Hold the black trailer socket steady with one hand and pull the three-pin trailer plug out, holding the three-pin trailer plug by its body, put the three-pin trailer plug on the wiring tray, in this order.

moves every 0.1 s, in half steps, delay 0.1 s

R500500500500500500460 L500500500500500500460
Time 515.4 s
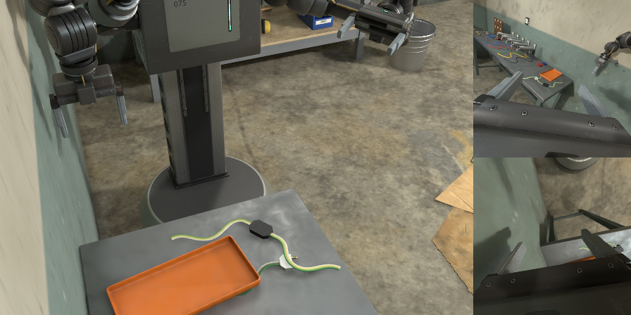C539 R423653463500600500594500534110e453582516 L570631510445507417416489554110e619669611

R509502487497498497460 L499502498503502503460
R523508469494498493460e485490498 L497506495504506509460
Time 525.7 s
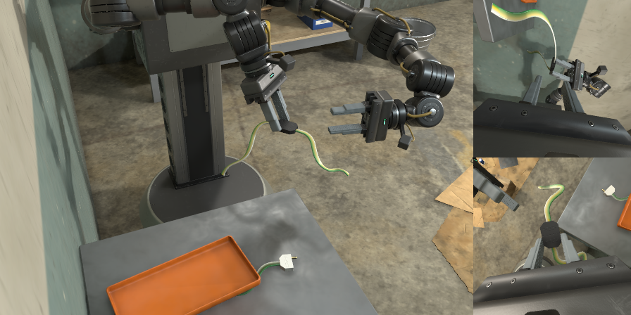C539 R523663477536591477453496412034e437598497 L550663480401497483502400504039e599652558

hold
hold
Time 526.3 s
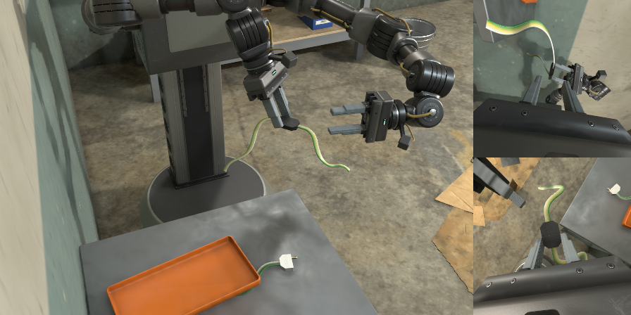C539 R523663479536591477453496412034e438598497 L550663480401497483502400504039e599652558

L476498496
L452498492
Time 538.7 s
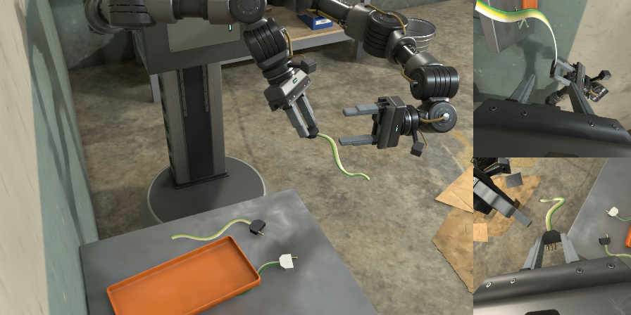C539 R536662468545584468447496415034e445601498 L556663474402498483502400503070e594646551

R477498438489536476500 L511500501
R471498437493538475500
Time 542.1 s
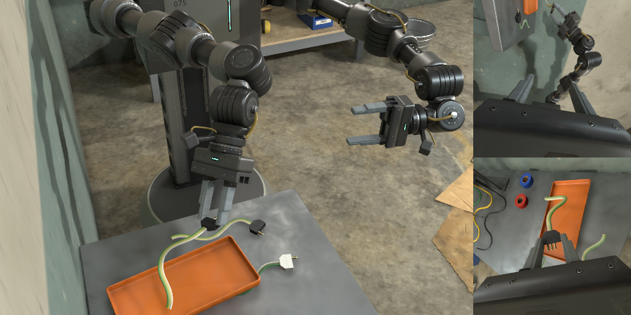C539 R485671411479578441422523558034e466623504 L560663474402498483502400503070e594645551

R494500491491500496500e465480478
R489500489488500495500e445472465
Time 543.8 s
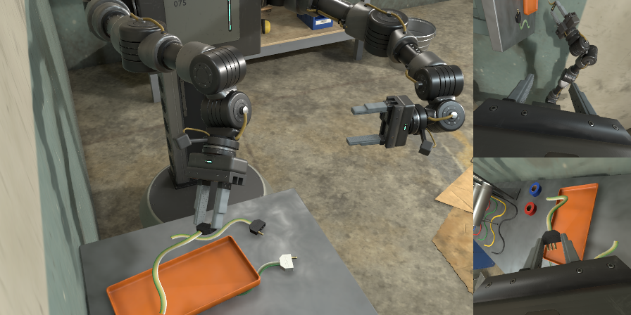C539 R483670408482570431423534554034e448623493 L560663474402498483502400503070e594645551

Re482528488
Re482530488
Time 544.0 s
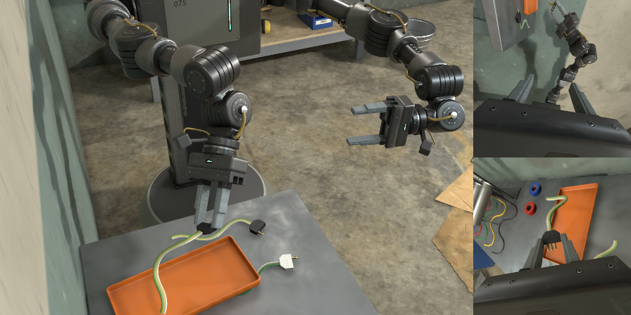C539 R483670408482570431423534554034e447625492 L560663474402498483502400503070e594645551

Re483532490
Re483536490
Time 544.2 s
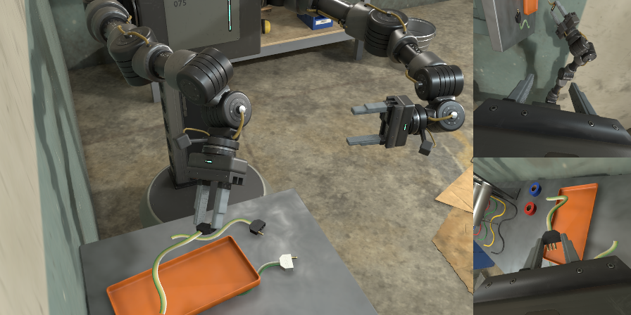C539 R483670408482570431423534554034e445627491 L560663474402498483502400503070e594645551

Re483542490
Re485548490
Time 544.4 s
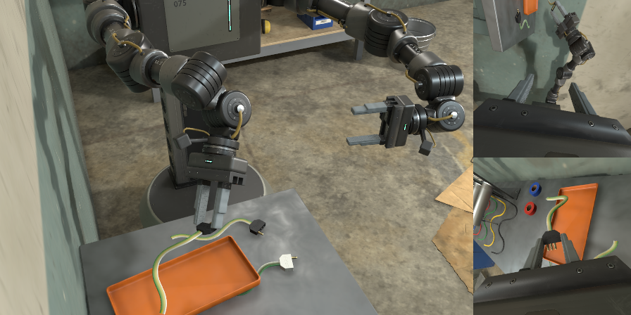C539 R483670408482570431423534554034e443633489 L560663474402498483502400503070e594645551

Re486552493
Re488554495
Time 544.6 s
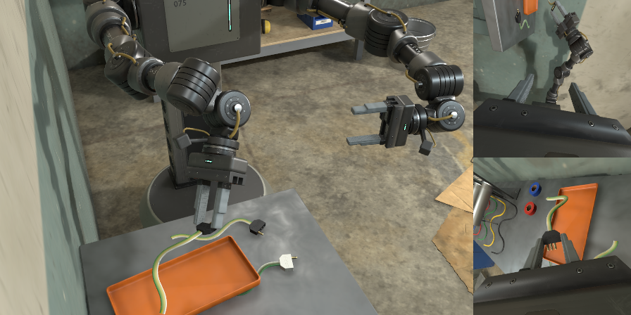C539 R483670408482570431423534554034e442638489 L560663474402498483502400503070e594645551

Re489558497
Re490560503
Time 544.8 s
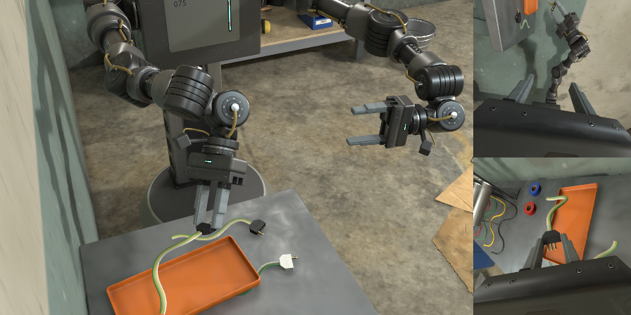C539 R483670408482570431423534554034e441643488 L560663474402498483502400503070e594645551

Re490560503
Re493554504
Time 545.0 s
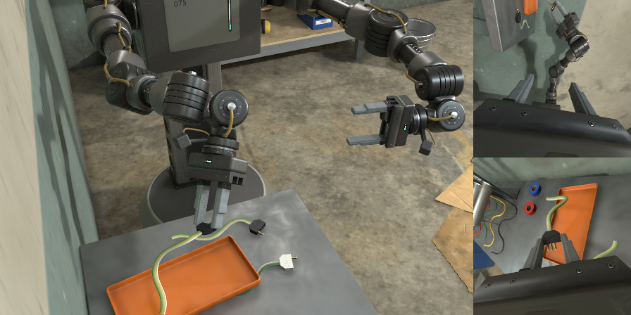C539 R483670408482570431423534555034e440649489 L560663474402498483502400503070e594645551

Re493548504
Re493542504
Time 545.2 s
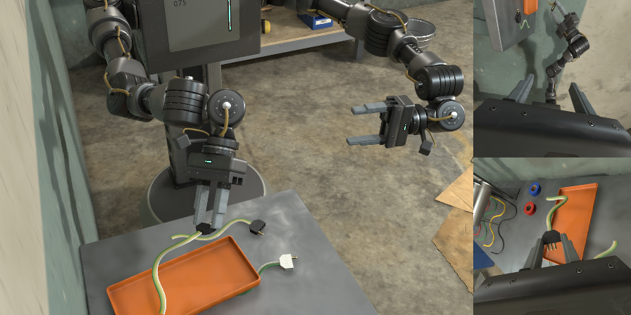C539 R483670408482570431423534555034e439654489 L560663474402498483502400503070e594645551

hold
hold
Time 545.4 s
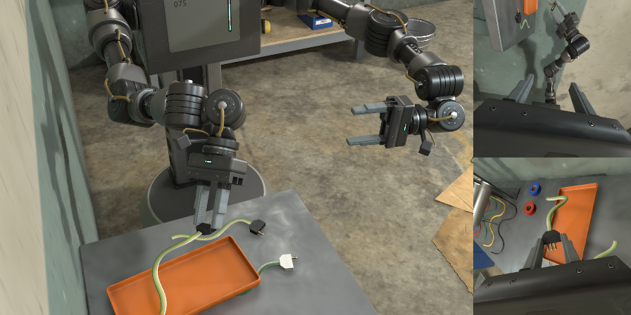C539 R483670408482570431423534554034e439657490 L560663474402498483502400503070e594645551

hold
hold
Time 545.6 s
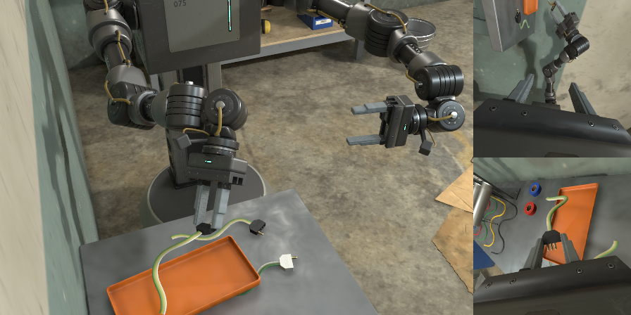C539 R483670408482570431423534554034e439657490 L560663474402498483502400503070e594645551

R498504499506504500500
R494508500513508503500
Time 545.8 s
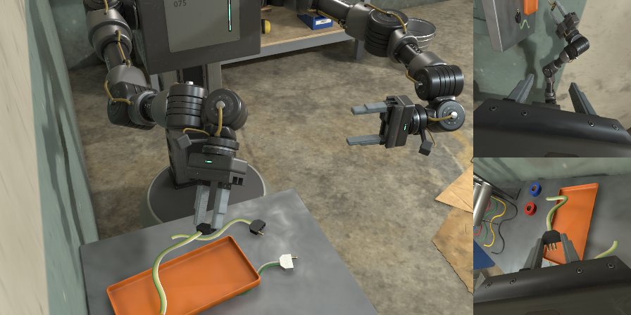C539 R483671407482571432424533555034e439656490 L560663474402498483502400503070e594645551

R492512502519512503500
R493518506524516504500
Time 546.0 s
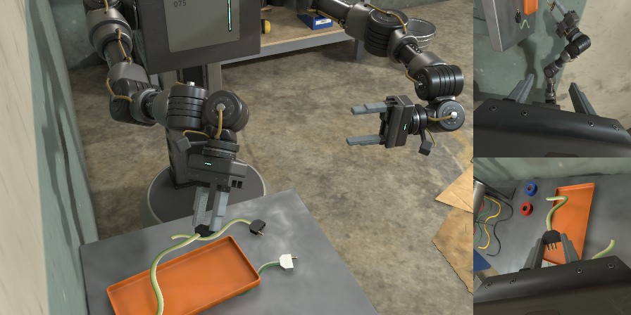C539 R482672407478575438426529560034e442653490 L560663474402498483502400503070e594645551

R495528505524516504500e536456509
R497540503519512503500e530468511
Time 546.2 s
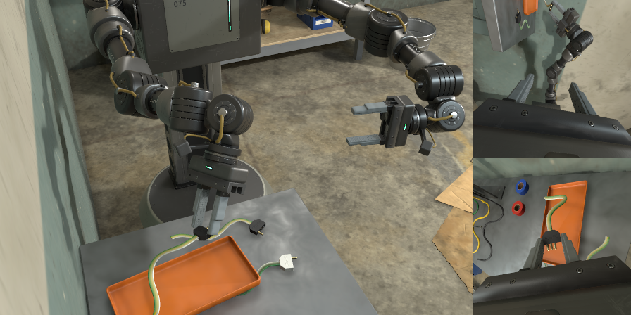C539 R482675408474580446429522567034e446648491 L560663474402498483502400503070e594645551

R499554498
R502560493502502501500
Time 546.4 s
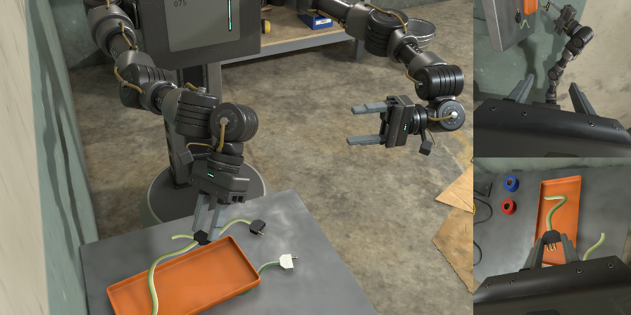C539 R482680408472582450431519570034e448646492 L560663474402498483502400503070e594645551

R504560491
R504552491
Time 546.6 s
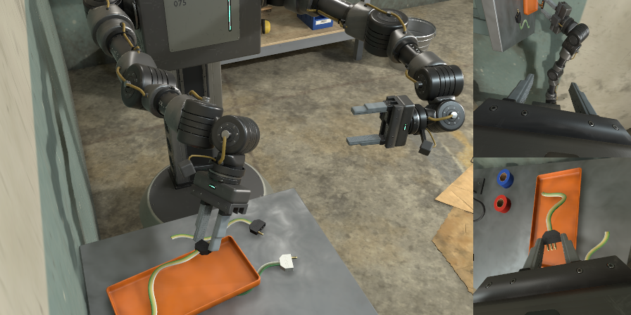C539 R482686407471582451431518570034e449647492 L560663474402498483502400503070e594645551

R505544495
R503540497
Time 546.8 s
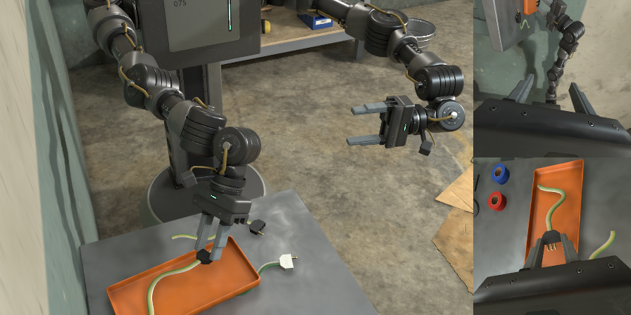C539 R482690406471582451431518570034e449648493 L560663474402498483502400503070e594645551

R501532498
R501526498
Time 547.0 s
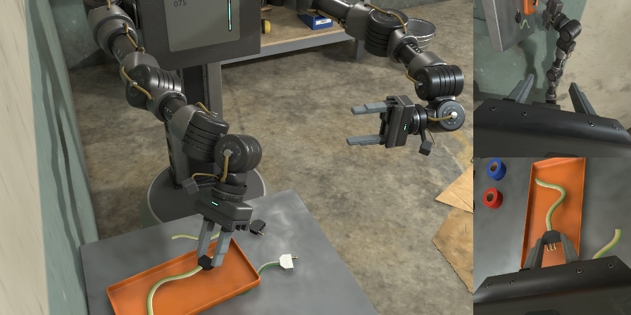C539 R482695406471582450431518570034e451649493 L560663474402498483502400503070e594645551

R502518499
R500512500
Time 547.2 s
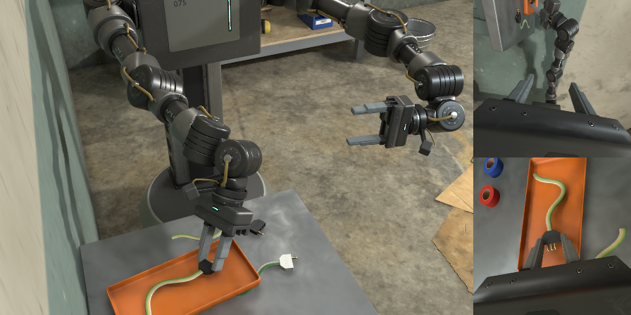C539 R483697406471582450431518570034e451649494 L560663474402498483502400503070e594645551

R500506500
hold
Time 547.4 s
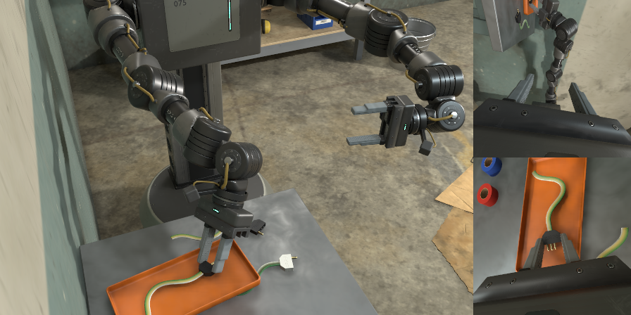C539 R483697406471582450431518570034e452650494 L560663474402498483502400503070e594645551

hold
R501500502500500500510
R501500502500500500508
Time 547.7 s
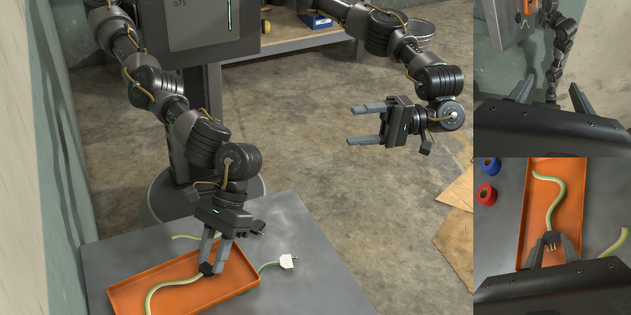C539 R483697406471582450431518570034e452650494 L560663474402498483502400503070e594645551

R498500501
hold
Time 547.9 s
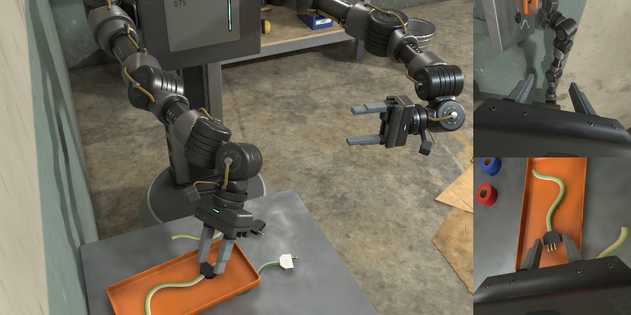C539 R483698406471582450431518570043e451650494 L560663474402498483502400503070e594645551

R500496500
R500478500
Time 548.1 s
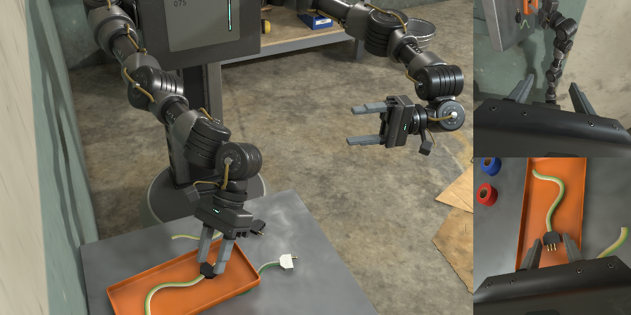C539 R483697406471582450431518570042e451650494 L560663474402498483502400503070e594645551

R501454504
R502426508
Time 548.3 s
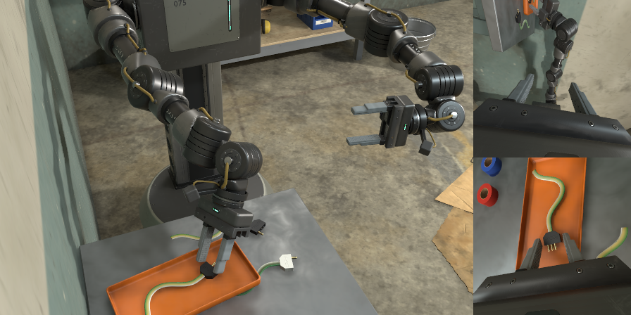C539 R483695406471582450431518570042e451649493 L560663474402498483502400503070e594645551

R505410511500500500538
R507400513
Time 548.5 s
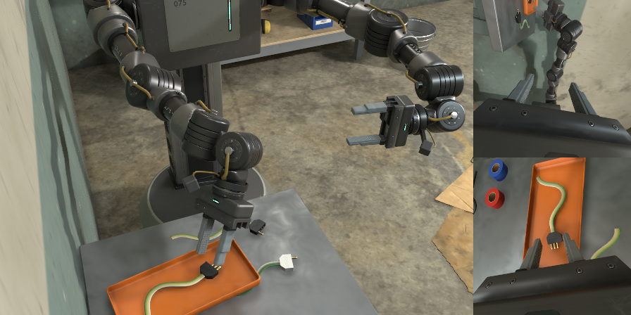C539 R483687407471582450431518570042e450645493 L560663474402498483502400503070e594645551

R508404516
R508414514
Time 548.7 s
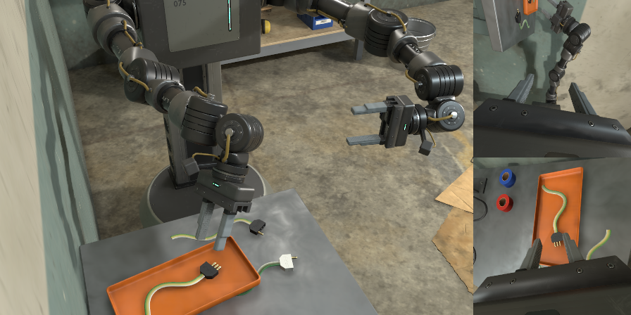C539 R484677408471582450431518570052e451641493 L560663474402498483502400503070e594645551

R506428513
R505446511
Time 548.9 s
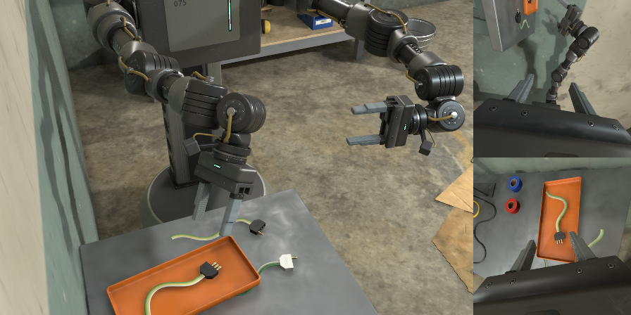C539 R485670409471582450431518570073e451638493 L560663474402498483502400503070e594645551

R504462509
R501480504
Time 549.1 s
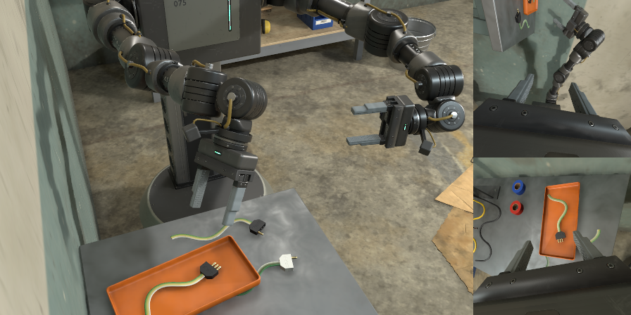C539 R485664411471582450431518570080e452634493 L560663474402498483502400503070e594645551

R500492500
hold
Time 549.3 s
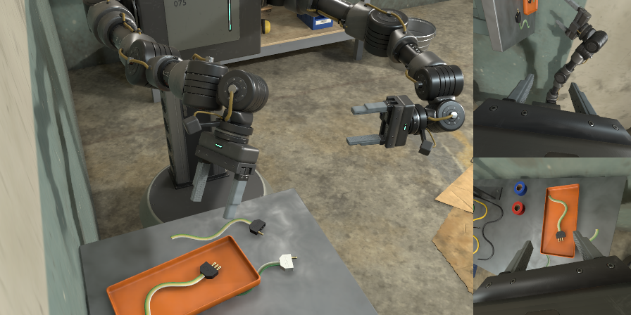C539 R485662411471582450431518570080e452633494 L560663474402498483502400503070e594645551

hold
hold
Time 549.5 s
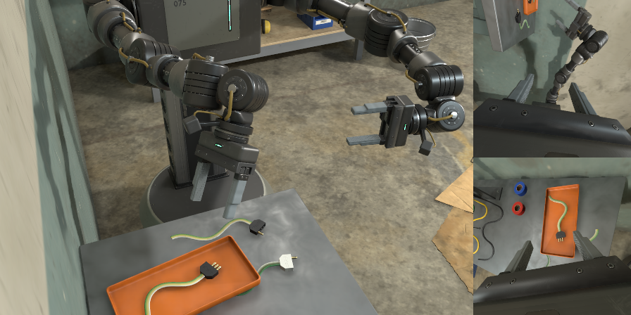C539 R485662411471582450431518570080e452633494 L560663474402498483502400503070e594645551

hold
hold
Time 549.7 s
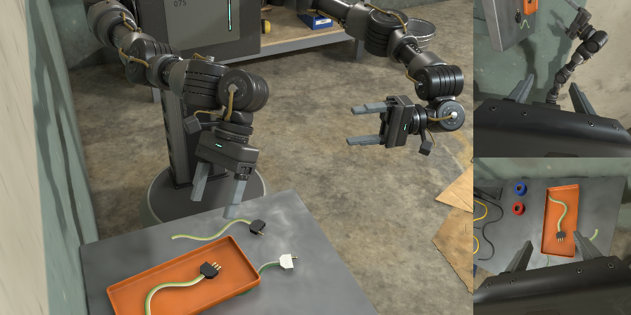C539 R486662411471582450431518570080e452633494 L560663474402498483502400503070e594645551

hold
hold
